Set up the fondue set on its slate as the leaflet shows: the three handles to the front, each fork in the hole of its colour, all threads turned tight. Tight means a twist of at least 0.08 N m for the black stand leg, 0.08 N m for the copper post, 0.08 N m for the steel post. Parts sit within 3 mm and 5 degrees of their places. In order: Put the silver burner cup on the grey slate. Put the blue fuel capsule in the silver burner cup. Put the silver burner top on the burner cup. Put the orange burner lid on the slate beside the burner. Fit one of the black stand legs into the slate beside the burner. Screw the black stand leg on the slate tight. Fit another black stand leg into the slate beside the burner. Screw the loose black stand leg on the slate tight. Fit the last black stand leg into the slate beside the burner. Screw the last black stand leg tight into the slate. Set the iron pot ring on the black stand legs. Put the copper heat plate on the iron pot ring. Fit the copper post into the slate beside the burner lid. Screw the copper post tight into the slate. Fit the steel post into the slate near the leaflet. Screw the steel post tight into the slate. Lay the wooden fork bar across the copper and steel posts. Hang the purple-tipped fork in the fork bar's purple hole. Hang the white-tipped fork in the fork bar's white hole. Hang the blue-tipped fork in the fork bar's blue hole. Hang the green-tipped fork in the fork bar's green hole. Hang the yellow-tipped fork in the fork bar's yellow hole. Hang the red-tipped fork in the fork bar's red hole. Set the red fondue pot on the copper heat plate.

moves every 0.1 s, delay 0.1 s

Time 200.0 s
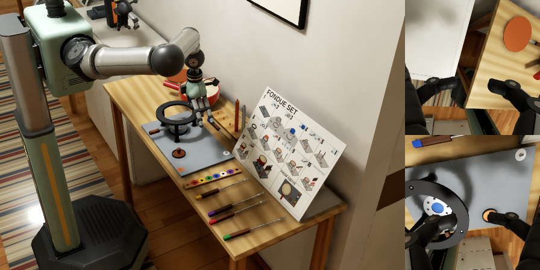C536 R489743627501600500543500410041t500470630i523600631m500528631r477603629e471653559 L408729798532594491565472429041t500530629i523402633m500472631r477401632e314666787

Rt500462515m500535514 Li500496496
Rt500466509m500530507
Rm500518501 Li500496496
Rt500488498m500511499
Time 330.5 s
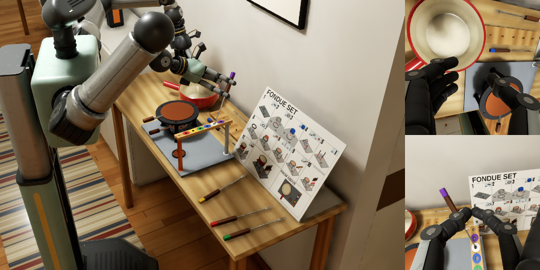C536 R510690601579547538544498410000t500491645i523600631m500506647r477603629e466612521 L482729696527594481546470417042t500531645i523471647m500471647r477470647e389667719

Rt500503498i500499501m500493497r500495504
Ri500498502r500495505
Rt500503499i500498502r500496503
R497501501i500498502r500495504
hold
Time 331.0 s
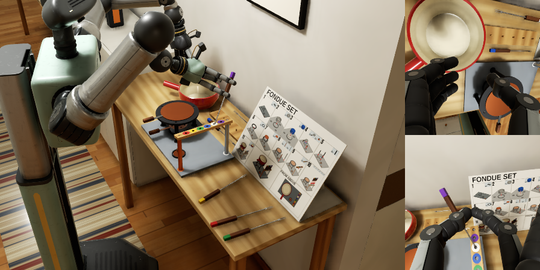C536 R510690601579547538544498410000t500490645i523598633m500504646r477597634e466612520 L482729696527594481546470417042t500531645i523471647m500471647r477470647e389667719

R498501502r500496503
hold
Rt500503499m500495498
Rr500499501
R498501501501500498500
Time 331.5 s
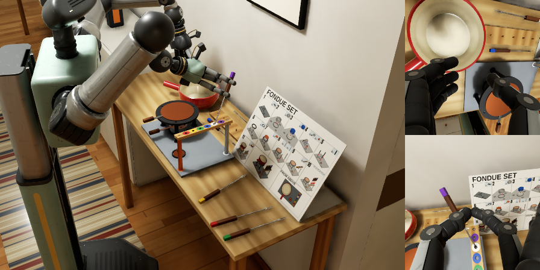C536 R510691601579547538544498410000t500490645i523596635m500504646r477593637e466612521 L482729696527594481546470417042t500531645i523471647m500471647r477470647e389667719

R499502501501501497500r500499500
R499502502502501496500t500502499i500499500r500502499
R498502502502501495500m500496498r500502499
R497503501501501495500i500498501r500499500e498499505
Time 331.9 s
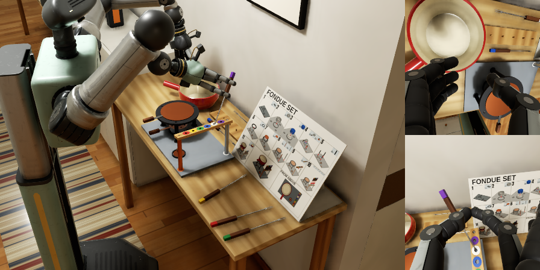C536 R510691601582543539543498410000t500490645i523595635m500504647r477593637e466612523 L482729696527594481546470417042t500531645i523471647m500471647r477470647e389667719

R498502502501501496500i500496503r500500499e495497505
R499503502502501496500r500502498e495496505
R499504502502501496500
R499505502e500501501
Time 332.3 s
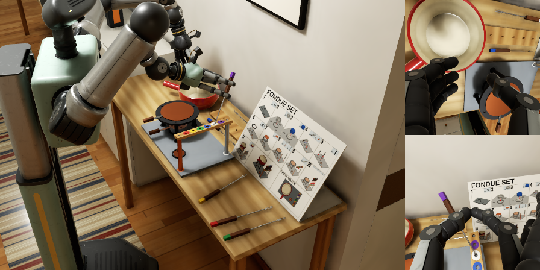C536 R511692601585537538542498409000t500490645i523592638m500504646r477590639e462610531 L482729696527594481546470417042t500531645i523471647m500471647r477470647e389667719

R499506501
R498506501r500505496
R498506501
hold
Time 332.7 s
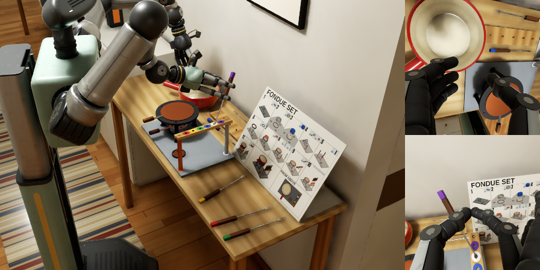C536 R511694602585535538541498409000t500490645i523591638m500504646r477591638e461610535 L482729696527594481546470417042t500531645i523471647m500471647r477470647e389667719

hold
hold
R498492501
R498486501
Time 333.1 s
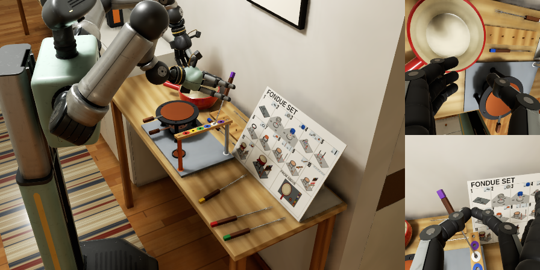C536 R511694602585535538541498409000t500490645i523591638m500504646r477591638e461610535 L482729696527594481546470417042t500531645i523471647m500471647r477470647e389667719

R498489501
hold
hold
hold
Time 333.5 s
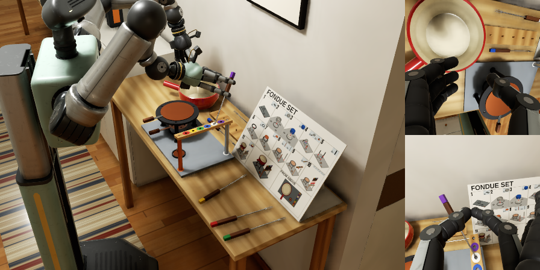C536 R511690601585535538541498409000t500490645i523591638m500504646r477591638e460609532 L482729696527594481546470417042t500531645i523471647m500471647r477470647e389667719

R498501502501500496500
R498502502502501492500t500502498m500497498e492498519
R498503502502501490500e483496531
R498502502503500490500 L498501502
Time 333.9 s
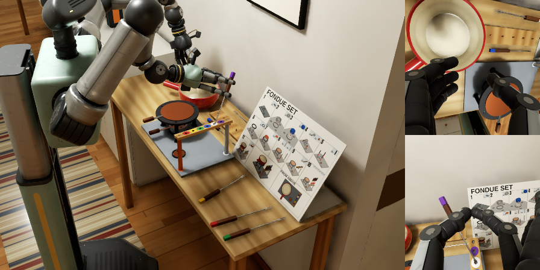C536 R511691602588528538541497409000t500490644i523591638m500504646r477591638e458608538 L482729696527595481546470416042t500531645i523471647m500471647r477470647e389667719

R498501501502500493500t500501499
R499502500501500496500
Re500501504
R499501501
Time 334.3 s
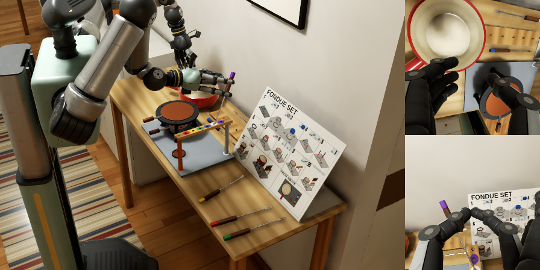C536 R511691602590519539541496409000t500490644i523591638m500504646r477591638e453610550 L482729696527594481546470417042t500531645i523471647m500471647r477470647e389667719

R498500502500500499500
hold
hold
Rt500502500
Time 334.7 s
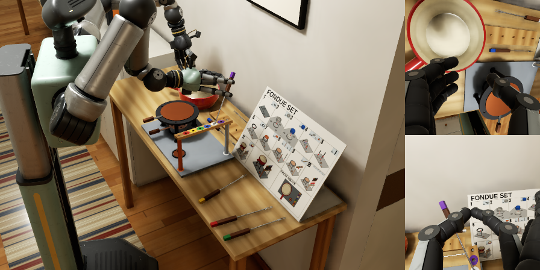C536 R511691602590518539541495409000t500489644i523591638m500504646r477591638e452610551 L482729696527594481546470417042t500531645i523471647m500471647r477470647e389667719

hold
Rm500496499
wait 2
R498505508495501504500t500501499i500501499m500498499r500505496
R499508514490502508500t500495500i500505496m500507500r500507495
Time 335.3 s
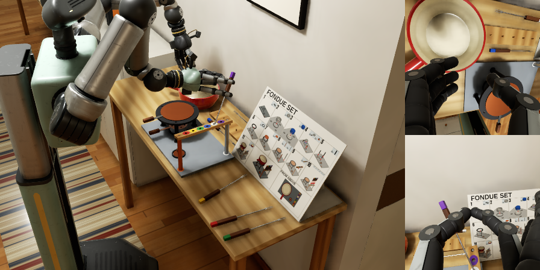C536 R511691602590518539541495409000t500489645i523591638m500504646r477591638e452610551 L482729696527594481546470417042t500531645i523471647m500471647r477470647e389667719

R499508516484502513500t500489500i500510492m500515500r500506496
R499508517480501517500t500487501i500511492m500517501r500511491
R499507518479500519500r500507493e511497472
R499507517480499520500t500494500r500505495e509500483
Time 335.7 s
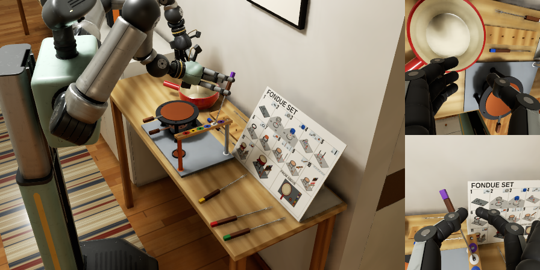C536 R511695607586542530540483410015t500482645i523599632m500515646r477597634e456609542 L482729696527594481546470417042t500531645i523471647m500471647r477470647e389667719

R499507518480498521500t500498500
R499508517480497521500
R500508516482497519500t500501500m500499500
R501508515485497517500
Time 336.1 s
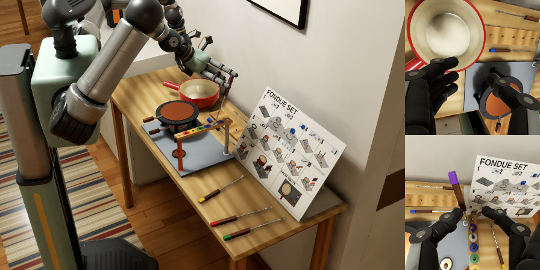C536 R511698614568572514549470418027t500477645i523603629m500522647r477602629e458610543 L482729696527594481546470417042t500531645i523471647m500471647r477470647e389667719

R504510515491497511500
R506512513496498506500
R504508507
R501503503
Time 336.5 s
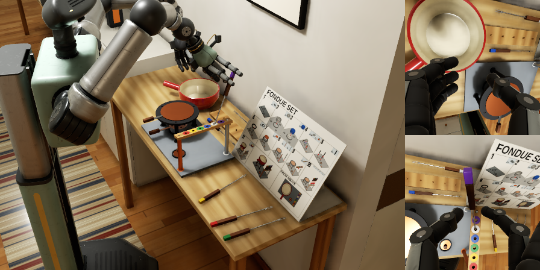C536 R513703620553585505558468425026t500477645i523603629m500521647r477602629e459615551 L482729696527594481546470417042t500531645i523471647m500471647r477470647e389667719

hold
hold
R505506504t500502500m500498500
R513512506500500499500t500503499i500499501m500495498r500500501
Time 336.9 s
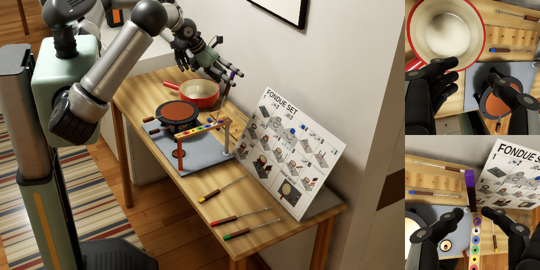C536 R513703620553585505558468425025t500477645i523603629m500521647r477602629e459616552 L482729696527594481546470416042t500531645i523471647m500471647r477470647e389667719

R515513506t500501500i500499500m500499500r500501500
R512511506t500501500i500499500
R505505504i500501499
R500502502
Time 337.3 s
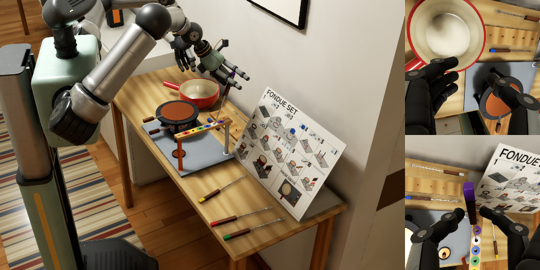C536 R519708623553584505558467425022t500479645i523601630m500518647r477603628e462620555 L482729696527594481546470417042t500531645i523471647m500471647r477470647e389667719

hold
hold
Rt500501500m500498500
Rt500505500m500494500
hold
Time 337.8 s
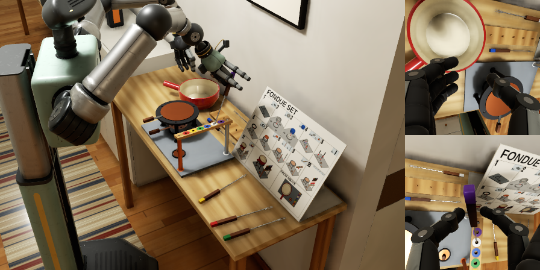C536 R519708623554584505558467425022t500479645i523603629m500519647r477602630e462620555 L482729696527594481546470417042t500531645i523471647m500471647r477470647e389667719

Rt500505500m500494500
Rt500505500m500494500
Rt500505500m500494500
Rt500501499i500499501m500496498
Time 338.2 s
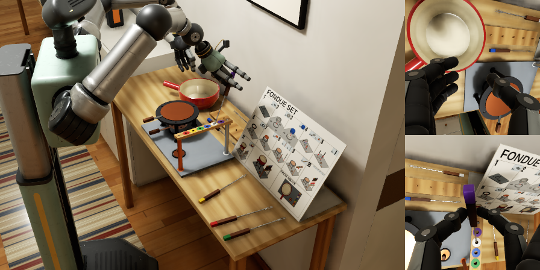C536 R519708623554584505558467425010t500484645i523603629m500513647r477602630e462620555 L482729696527594481546470417042t500531645i523471647m500471647r477470647e389667719

Rt500504498i500496503m500492496r500499501
Rt500507496i500494505m500487493r500495504
Rt500508496i500494505r500492507
R499500501t500509497i500494505m500487495
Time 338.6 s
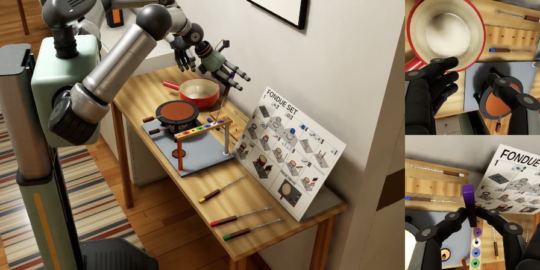C536 R520708623554584505558467425008t500485645i523599632m500511646r477599632e462620555 L482729696527594481546470417042t500531645i523471647m500471647r477470647e389667719

R498498499502500499500i500494505m500488495r500494505
R496496497504501497500i500493505r500493505
R496496496504501497500i500493504
R496495496504500497500i500493504
